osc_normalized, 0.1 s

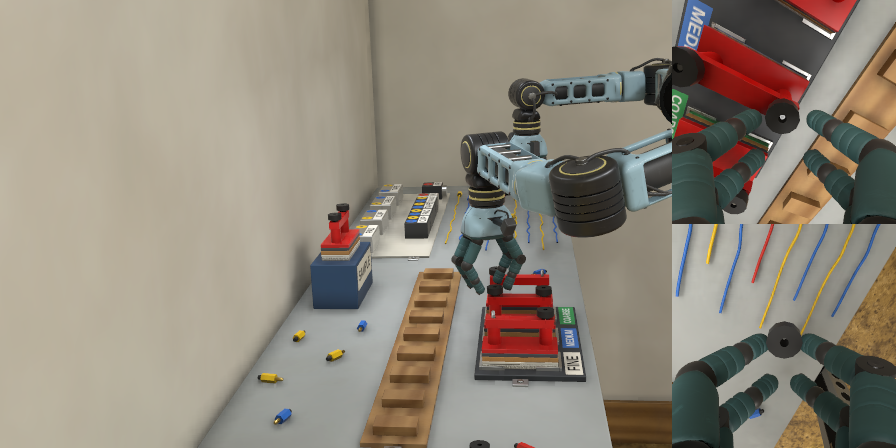R 371 -454 133, 0 0 -100, -92 -39 0, 22, tips 19 -19 131, 19 20 131, -19 13 129, -19 -13 130. L 442 112 105, 0 0 -100, 90 44 0, 34, tips 18 25 131, 19 -25 131, -19 -24 131, -19 25 131. Base. Camera 387 1659 596, 19 -95 -24, -98 -18 -6

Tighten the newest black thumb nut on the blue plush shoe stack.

[0.000, 0.000, 0.000, 0.000, 0.000, 0.000, 0.89, 0.000, 0.000, 0.000, 0.000, 0.000, 0.000, 0.000, 0.000, 0.000, 0.000, 0.000, 0.000, 0.015, 0.023, 0.001, 0.006, -0.012, 0.355, 0.39, 0.000, 0.000, 0.000, 0.000, 0.000, 0.000, 0.000, 0.000, 0.000, 0.000, 0.000, 0.000, 0.000, 0.000, 0.000]
